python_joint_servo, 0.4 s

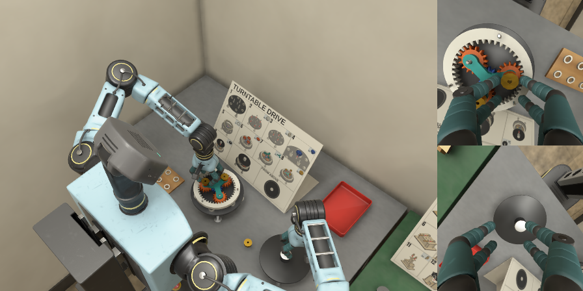R joints 118 80 -125 130 -91 81 93, 363 -296 151, 0 0 -100, -71 70 0, 46, tips 19 -31 131, 19 31 131, -19 31 131, -19 -31 131. L joints 108 36 -122 120 92 -65 12, 378 110 108, 0 0 -100, -37 93 0, 29, tips 19 22 131, 19 -23 131, -19 -22 131, -19 22 131. Torso joints 672. Base. Camera -137 -506 1310, 42 45 -79, 69 -72 -4
right.servo_j([2.053, 1.393, -2.178, 2.267, -1.594, 1.418, 1.631])
right.gripper.move(0.046)
right.move_thumb(0.019, -0.031, 0.131)
right.move_index(0.019, 0.031, 0.131)
right.move_middle(-0.019, 0.031, 0.131)
right.move_ring(-0.019, -0.031, 0.131)
left.servo_j([1.882, 0.623, -2.126, 2.102, 1.608, -1.129, 0.209])
left.gripper.move(0.029)
left.move_thumb(0.019, 0.022, 0.131)
left.move_index(0.019, -0.023, 0.131)
left.move_middle(-0.019, -0.022, 0.131)
left.move_ring(-0.019, 0.022, 0.131)
torso.move(0.672)
base.move(0.000, 0.000, 0.000)

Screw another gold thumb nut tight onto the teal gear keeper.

left.servo_j([1.901, 0.672, -2.149, 2.171, 1.583, -1.127, 1.253])
left.move_index(0.019, -0.022, 0.131)
left.move_ring(-0.019, 0.023, 0.131)
